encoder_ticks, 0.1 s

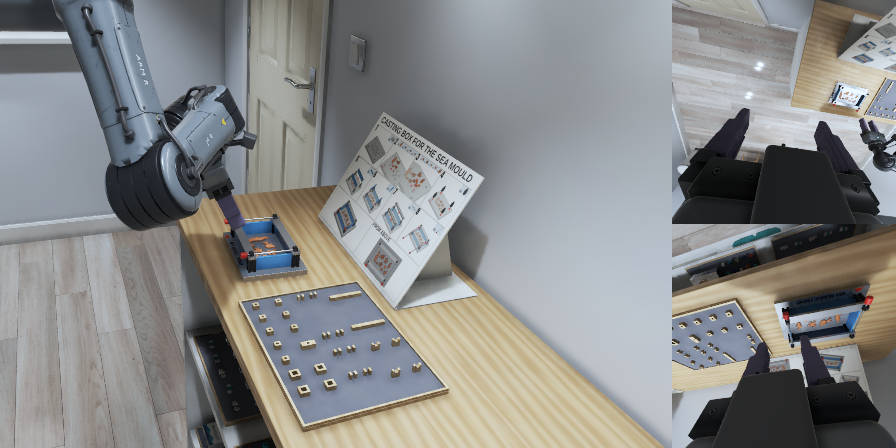R joints 8 35 -56 125 -65 -86 -49, 279 -117 146, 41 -3 -91, 7 100 0, 45. L joints 153 49 -142 106 -83 35 131, 440 374 555, 0 0 -100, 0 -100 0, 94. Torso joints 726. Base. Camera -6 -1152 665, 39 81 -44, 91 -40 8
2134,2449,1411,3470,1311,1068,1488,45,3791,2607,433,3256,1108,2449,3540,94,726,0,0,2048

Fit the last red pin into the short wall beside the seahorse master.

done
